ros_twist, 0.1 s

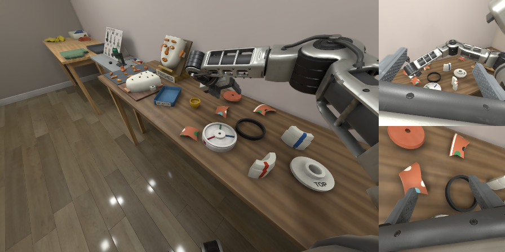R 578 -259 150, 20 -71 -67, -59 -63 50, 86. L 320 136 519, 18 -98 -7, -96 -16 -23, 110. Base. Head -10 44. Camera 121 -14 434, 71 -13 -70, -17 -98 0

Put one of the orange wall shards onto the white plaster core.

right_twist: {linear: {x: -0.004, y: -0.003, z: -0.002}, angular: {x: 0.00, y: 0.00, z: 0.00}}
right_gripper: {position: 0.086}
left_twist: {linear: {x: 0.000, y: 0.000, z: 0.000}, angular: {x: 0.00, y: 0.00, z: 0.00}}
left_gripper: {position: 0.110}
cmd_vel: {linear: {x: 0.055, y: 0.004}, angular: {z: 0.31}}
head: {pan: 0.00, tilt: 0.00}
